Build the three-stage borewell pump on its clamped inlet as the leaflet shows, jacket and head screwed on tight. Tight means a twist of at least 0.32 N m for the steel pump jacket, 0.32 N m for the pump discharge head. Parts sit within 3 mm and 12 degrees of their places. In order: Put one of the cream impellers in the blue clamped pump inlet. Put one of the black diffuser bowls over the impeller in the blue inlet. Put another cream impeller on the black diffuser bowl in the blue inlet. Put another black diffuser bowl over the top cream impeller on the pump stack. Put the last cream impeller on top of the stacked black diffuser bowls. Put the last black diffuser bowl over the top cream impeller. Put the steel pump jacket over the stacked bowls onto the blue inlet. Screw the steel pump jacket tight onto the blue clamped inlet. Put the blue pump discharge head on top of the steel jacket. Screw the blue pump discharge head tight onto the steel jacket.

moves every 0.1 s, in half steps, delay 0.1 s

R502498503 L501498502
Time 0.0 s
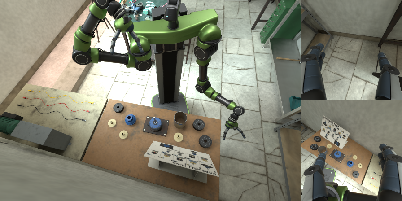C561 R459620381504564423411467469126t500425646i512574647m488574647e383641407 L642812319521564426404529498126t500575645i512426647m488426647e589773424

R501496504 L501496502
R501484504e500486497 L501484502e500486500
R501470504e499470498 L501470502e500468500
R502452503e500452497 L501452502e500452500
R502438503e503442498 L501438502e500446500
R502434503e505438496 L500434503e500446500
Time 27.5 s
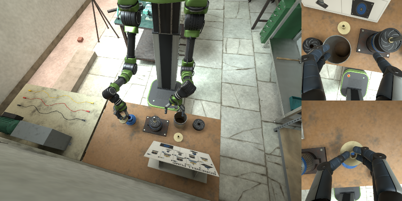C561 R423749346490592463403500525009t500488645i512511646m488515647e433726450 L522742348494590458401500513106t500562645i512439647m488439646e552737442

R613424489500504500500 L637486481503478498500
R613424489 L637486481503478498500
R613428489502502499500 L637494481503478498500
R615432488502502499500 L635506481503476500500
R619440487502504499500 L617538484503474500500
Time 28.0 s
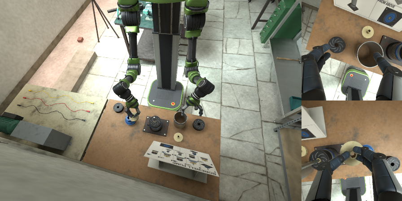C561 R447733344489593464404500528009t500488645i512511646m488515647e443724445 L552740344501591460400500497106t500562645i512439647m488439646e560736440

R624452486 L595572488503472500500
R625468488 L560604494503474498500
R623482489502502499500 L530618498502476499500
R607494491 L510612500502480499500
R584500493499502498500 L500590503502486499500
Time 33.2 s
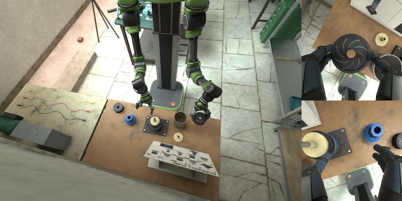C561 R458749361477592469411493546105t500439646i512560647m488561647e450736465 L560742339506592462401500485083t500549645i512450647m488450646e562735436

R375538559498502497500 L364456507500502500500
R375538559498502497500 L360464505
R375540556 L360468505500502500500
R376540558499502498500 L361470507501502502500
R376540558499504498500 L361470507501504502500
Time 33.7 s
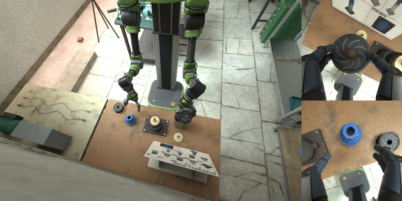C561 R434756372479593468412496547105t500438646i512561647m488561647e444739475 L534734339506593463401500486083t500549645i512450647m488450646e554733433

R376538558498504497500 L360470505
R378538557 L360472505
R386536554499502496500 L360478505498502501500
R404530545 L361484507498502501500
R429522535 L370494508
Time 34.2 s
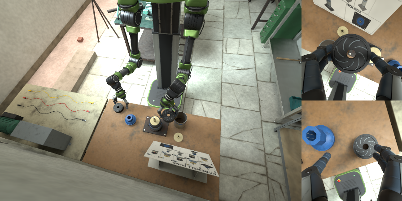C561 R405766384482593468413500549105t500438646i512561647m488561647e439741483 L501728340505593463401500487083t500549645i512450647m488450646e538728427

R458512521 L390498506498502501500
L419502504
L455502503
hold
L497498502500502500500
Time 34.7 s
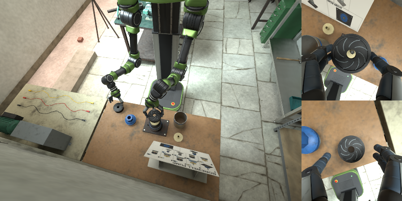C561 R398768387482593468413500549105t500438646i512561647m488561647e438740483 L482728340505593463401500488083t500549645i512450647m488450646e531726426

hold
hold
hold
L504498502
hold
R506498501 L508500501
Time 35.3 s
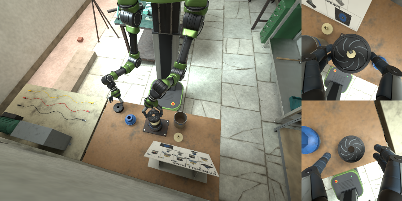C561 R398768387482593468413500549105t500438646i512561647m488561647e438740483 L482728340504593463401500489083t500549645i512450647m488450646e531725426

hold
hold
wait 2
L500504503
L497510502503500500500
L497518502
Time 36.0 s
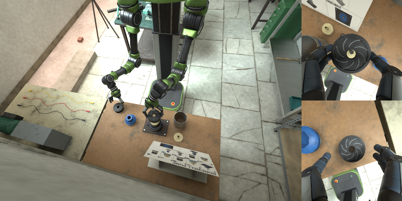C561 R398768387482593468413500549105t500438646i512561647m488561647e438741483 L482729340504593463401500489083t500549645i512450647m488450646e531726426

L500524503
L501536502
L502550503
L502560503
L501564502
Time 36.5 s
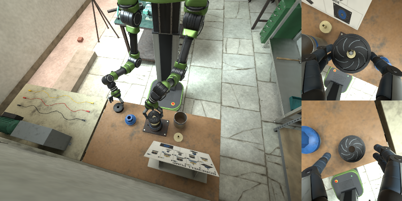C561 R398768387482593468413500549105t500438646i512561647m488561647e438741483 L482737340504593464401500489083t500549645i512450647m488450646e533728429

L501564502
L501560502
L502550503
L502536503t500472496i500523498m500524498
Lt500490500i500508500m500508500
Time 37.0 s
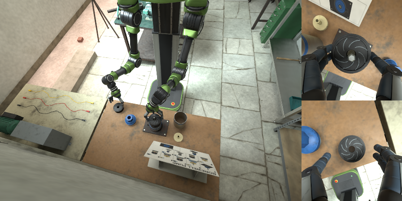C561 R398768387482593468413500549105t500438646i512561647m488561647e438741483 L482749340504593464401500489083t500549645i512450647m488450646e534730433

L501506502500502500500t500501500i500499500m500499500
Lt500502500i500498500m500498500
L503498500500502500500t500503500i500497500m500497500
Lt500503500i500496500m500496500
Lt500512500i500490500m500490500
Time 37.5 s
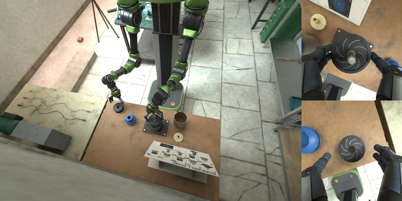C561 R398768387482593468413500549105t500438646i512561647m488561647e438741483 L482751340504593464401500490089t500553645i512447646m488446646e535731433

Lt500510500i500493500m500493500
Lt500506500
hold
hold
L500500503t500500501
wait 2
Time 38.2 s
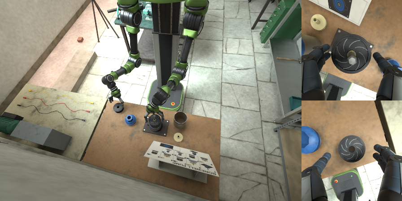C561 R398768387482593468413500549105t500438646i512561647m488561647e438741483 L482751340504593464401500490106t500563645i512439647m488439646e535731433

hold
L501498502
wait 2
L500470507
L501440512
L500406520
L502386523
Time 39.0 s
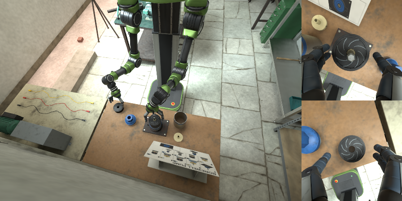C561 R398768387482593468413500549105t500438646i512561647m488561647e438741483 L481747341504593464400500490106t500563646i512439647m488439646e534730433

L510376520
L523384511502502499500
L551428488503512500500
L577482463504522499500t500497500i500504500m500505500
L599528445506528501500t500489500i500512500m500513500
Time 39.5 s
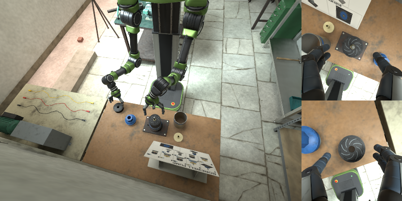C561 R398768387482593468413500549105t500438646i512561647m488561647e438741483 L484725343503593464400500492106t500563646i512439647m488439646e532726426

L603548437506528501500t500489500i500512500
L604556436506526501500t500489500i500512500m500512500
L603560437504526499500t500489499i500512500m500512500
L601562439504526499500t500489500i500512500m500512500
L597564439504526499500t500488500i500512500m500512500
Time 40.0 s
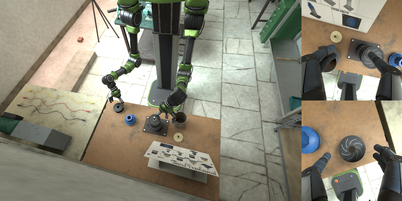C561 R398768387482593468413500549105t500438646i512561647m488561647e438741483 L505734331496595468401500512076t500548646i512455647m488455646e543724419

L592572443504526499500t500488500i500512500m500512500
L581586448504528499500t500488500i500511500m500511500
L565600460504528499500t500495500i500505500m500505500
L547606473504528499500t500495500i500504500m500504500
L527596486503524498500t500496499i500503499
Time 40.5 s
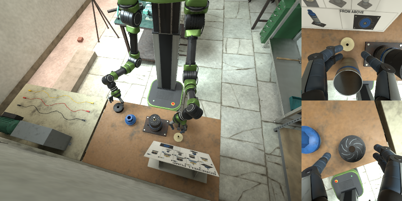C561 R398768387482593468413500549105t500438646i512561647m488561647e438741483 L524751319490596473405500532043t500531646i512471647m488471647e552720412

L514578495502518499500t500489497i500508498m500508498
L503546500t500497499i500503499m500502499
Lt500501501i500499501m500499501
Lm500497501
hold
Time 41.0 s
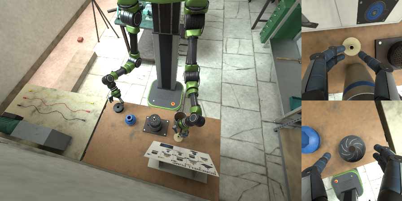C561 R398768387482593468413500549105t500438646i512561647m488561647e438741483 L527766317488596476410499543032t500525644i512476646m488475646e554717409

Lt500501500
L501498502
L501508502
L499524498502500499500
L498542497
L496552495
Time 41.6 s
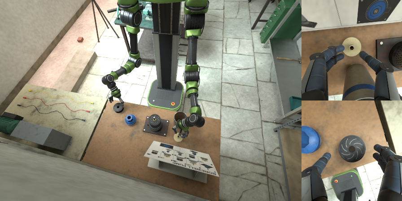C561 R398768387482593468413500549105t500438646i512561647m488561647e438741483 L527770316488596476410500543036t500527645i512474647m488474646e554716409

L498552497499500498500
L498544497
L499532498499502498500
L500520500
L498510501500502500500t500496500i500505500m500505500
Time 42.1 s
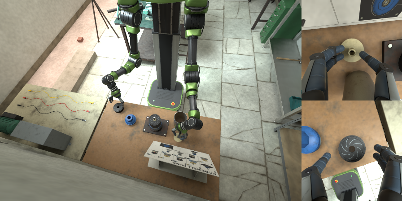C561 R398768387482593468413500549105t500438646i512561647m488561647e438741483 L527778315489596476410500544036t500527645i512474647m488474646e553715407

L500506503
L500502503500498500500t500496500i500505500
Lt500496500i500505500m500505500
Lt500496500i500505500m500505500
Lt500496500i500505500m500505500
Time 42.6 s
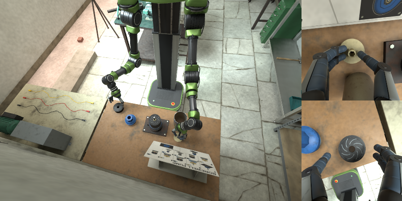C561 R398768387482593468413500549105t500438646i512561647m488561647e438741483 L526780315489596476410500543025t500522645i512481647m488480646e553715407

Lt500496500i500505500m500505500
Lt500496500i500505500m500505500
Lt500496500i500505500m500505500
Lt500496500i500505500m500505500
Lt500501500i500501500m500502500
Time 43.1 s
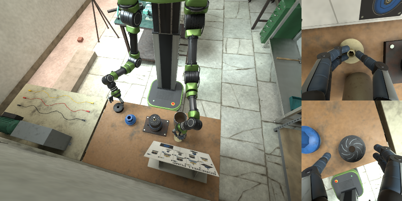C561 R398768387482593468413500549105t500438646i512561647m488561647e438741483 L526780315489596476410500543013t500517646i512487647m488487647e553715407

L498478504t500496498i500504498m500503498
L492450506500498500500t500490496i500507497m500506497
L479416513500494500500t500485494i500510495m500509496
L464394522500492500500i500510496
L452380530500490500500t500488495m500510496
L446378534502490499500
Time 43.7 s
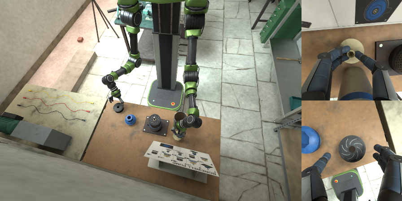C561 R398768387482593468413500549105t500438646i512561647m488561647e438741483 L523768317490596476409500541010t500515645i512488646m488488646e552717410

L443376534503490500500i500511496
L443378534503490500500
L442378535503490500500
L440380536502490499500
L431390541502490499500
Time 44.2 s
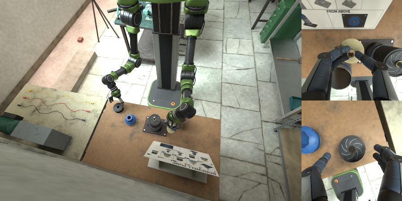C561 R398768387482593468413500549105t500438646i512561647m488561647e438741483 L511742323492597476406500534010t500515644i512488647m488488646e546718411

L418404547502490499500
L404436558503490500500
L394466562503488500500
L404494558503490500500
L419508549501492502500
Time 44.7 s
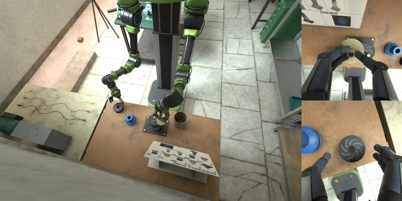C561 R398768387482593468413500549105t500438646i512561647m488561647e438741483 L493725333494597477404501526010t500515644i512488647m488488646e536716412

L449510532
L476508518
hold
L501500502500500500500
hold
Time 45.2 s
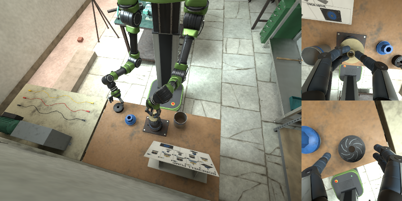C561 R398768387482593468413500549105t500438646i512561647m488561647e438741483 L482726340495597477403500523010t500515644i512488647m488488646e531718416

hold
R502512499498508501500 L501500504498498494500
R500530497498516501500 L500504507496496491500
R500548493498516501500 L500512507496496491500
R497556492500512500500 L499522506
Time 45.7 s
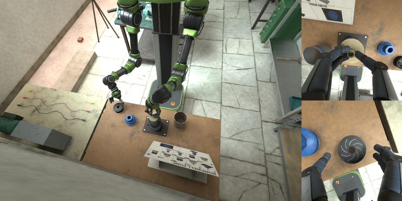C561 R398771387480593469415500553105t500438646i512561647m488561647e439741484 L482727340498597476402504522010t500515644i512488647m488488646e531718416

R497554492500508500500 L501530504
R497548492t500504500i500495500m500496500 L502540503
R499532496t500512500i500488500m500489500 L504546502
R499516498498498501500i500488500m500489500 L503550500
Rt500511500i500488500m500489500 L502546503
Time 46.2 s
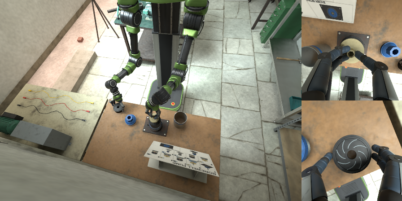C561 R397781385479593470418500557091t500446646i512553647m488554647e440741485 L482735340500597476402505521010t500515644i512488647m488488646e531721419

Rt500501500i500499500m500501500 L502536503t500491497i500509497m500508497
Rt500505500i500496500m500497500 Lt500497499i500503499m500503499
Rt500512500i500492500m500492500 L501506502500502500500t500501500i500499500m500499500
Rt500516499i500488500m500488500 Lt500502500i500498500m500498500
Rt500515500 Lt500503500i500497500m500497500
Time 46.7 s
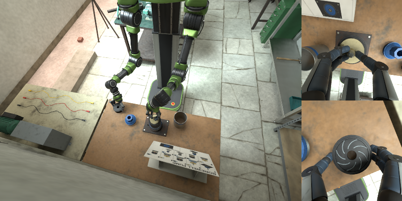C561 R397782385479593469418500557085t500449645i512550646m488551647e440741485 L482741340500597476402505521013t500516645i512487647m488487646e532723421

Rt500516499i500486500m500486500 Lt500504500i500496500m500496500
Lt500511500i500488499m500488500
Lt500508500
Li500492500
Lt500502500
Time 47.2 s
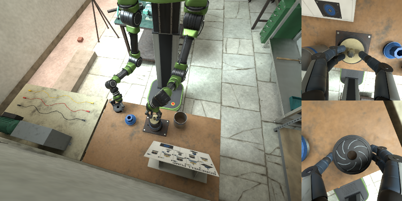C561 R397782385479593469418500557084t500450645i512550646m488551647e440741485 L482740340500597476403506522033t500526645i512476646m488476646e532722421

R506484501500498500500t500525498i500479499m500479499 L507490512
R512458496500492500500t500536494i500470497m500471497 L514472532
R529432486500486500500t500537494m500470497 L535462548498496501500t500509500i500491500m500491500
R556416472500482500500t500537493i500469496m500469497 L564462554495490504500t500517501i500483500m500483500
R578414461500480500500 L595482545494480505500t500524500i500476500m500476500
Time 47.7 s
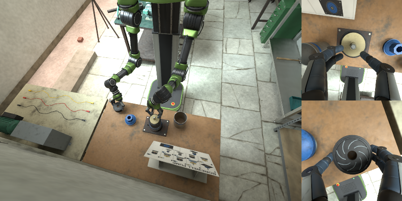C561 R400775383480593468415500552082t500451645i512549646m488551646e439741484 L485736345500597475402505521045t500532645i512470647m488470646e533724423

R592414453500478500500 L615506525491474504500t500526500i500473500m500474500
R595418450500478500500 L626528507491472504500t500525500i500475500m500473500
R597418449499476498500 L629538497491470504500t500518500i500482500
R597418449499478498500 L627542494491470504500i500490499
R595418450499478498500 L625542495490470503500
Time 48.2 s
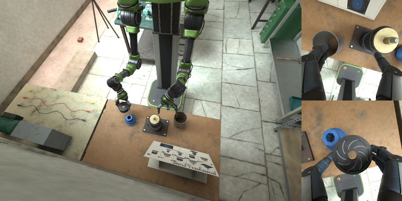C561 R419757373485593465407500538082t500451645i512550646m488551646e439739475 L509739349502595469400502502117t500568646i512434647m488433647e544733434

R595418450500478500500 L612536498490474503500
R595418450500476500500 L593530499490480500500
R595418450500476500500 L563520498493486500500
R597420449499476498500 L534510500
R598424448500478497500
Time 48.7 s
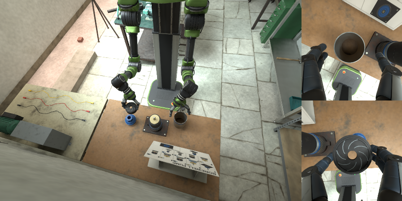C561 R442738361492593463402499520082t500451645i512550646m488551646e442732458 L530746348505593463401500485121t500569646i512432647m488432647e553738445

R603432447502478499500
R606446445500476500500
R611462442500476500500
R614478442499476498500
R615490441499478498500
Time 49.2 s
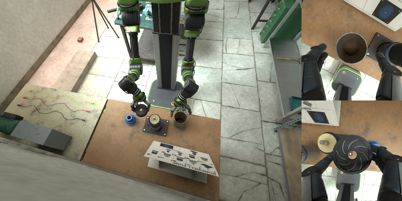C561 R462728350498593463400500505082t500451645i512550646m488551646e447725445 L531746348506593463401500485121t500569646i512432647m488432647e553738446

R603500447499480498500
R584504456497484500500
R558504470497488500500
hold
R510498497
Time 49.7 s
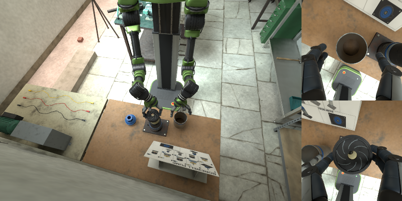C561 R482729340503593463400500492082t500451645i512550646m488551646e455717436 L531746348506593463401500485121t500569646i512432647m488432647e553738446

R501498502
hold
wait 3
R498498504
R496498505 L497498502
hold
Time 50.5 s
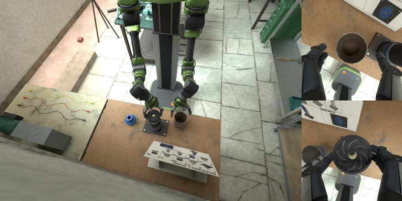C561 R482729340503593462400500492082t500451645i512550646m488551646e456717436 L531746348506593463401500485121t500569646i512432647m488432647e553738446

hold
hold
hold
R501504502503500500500 L502518499
R503508500504500502500 L501538494
R503516500504500502500 L502554493
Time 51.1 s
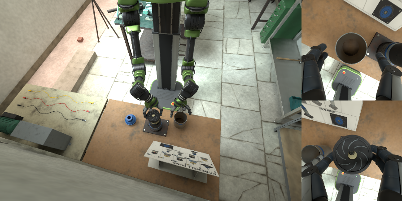C561 R482729340503593463400500492082t500451645i512550646m488551646e456717436 L530749348506593463401500485121t500569646i512432647m488432647e553739446

R503522500 L501556492
R501532502 L502552493
R500542503 L501542494500502500500t500496500i500504500m500503500
R500550503 L500526497500500500500t500488500i500512500m500511500
R500550503 L500514500i500512500m500511500
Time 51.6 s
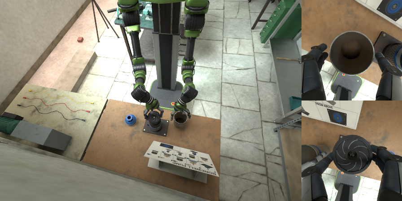C561 R482736340502593464400499492082t500451645i512550646m488551646e456718437 L531759346506593463401500485115t500567646i512435647m488434647e554739449

R500542503 L498504501t500489500i500511500m500510500
R500532503t500528496i500476498m500476498 Lt500489500i500512500m500511500
R498518504500502500500t500510500i500492500m500492500 Lt500501500i500512500m500511500
R500504503t500499500i500501500m500501500 Lt500495500i500505500m500503500
Rt500498500i500502500m500502500 Lt500479500i500514501m500512501
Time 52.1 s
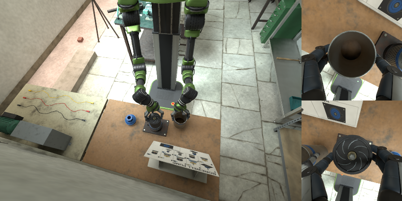C561 R482743340502593464400499492084t500450645i512550646m488552646e456720439 L531760346506593463401500485094t500558645i512447646m488447647e554739449

R498498501500502500500t500497500i500503500m500503500 Lt500464497i500523500m500522500
Rt500496500i500503500m500504500 Lt500461496i500528499m500526499
Rt500488500i500510500m500510500 Lt500462495i500531498m500530498
Rt500490500i500508500m500507500
Rt500494500m500503500 Li500532497
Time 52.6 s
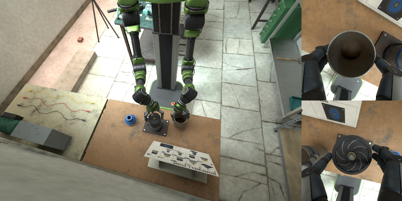C561 R482743340502593464400499493105t500439645i512560646m488561647e456720440 L531760345506593464401500485090t500554645i512447647m488446647e554739449

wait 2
R500492503 L501492502
R500482503e500482497 L501480502e499484498
R500468503e499468498 L500466503e500470500
R501456504e499454498 L500450503e499454498
R499444506e500448497 L499438506e499448496
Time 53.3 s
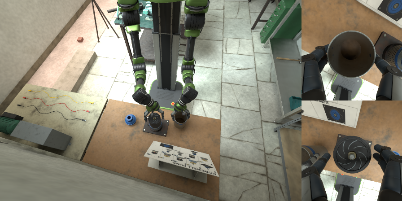C561 R482741339502593464400499493106t500437645i512561646m488561646e456718439 L531759345506593464401500485090t500554645i512447646m488446647e554737449

R499434506e501442494 L499424506e499446491
R498436504e500442493 L498426504e499446491
R498442501e499444496 L497432502e498446494
R498446501e499444496 L498440504e499446496
R500446503e500444497 L500440503e499446496
